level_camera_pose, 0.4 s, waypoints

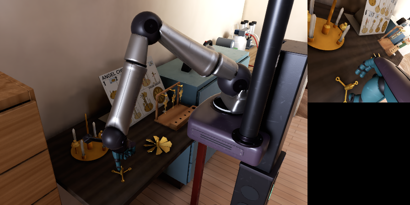R -117 676 731, 0 100 0, 12 0 99, 48, tips 15 16 124, 23 78 126, 6 78 125, -10 40 66, -21 39 60. Base. Camera 740, 1 49 87, 100 -2 0
R471669433500600500512500599048t500500500i500500500m500500500r500500500l500500500 B500500500

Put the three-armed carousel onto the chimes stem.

R471670432500600500512500599042t500505500i500495500m500495500l500499500
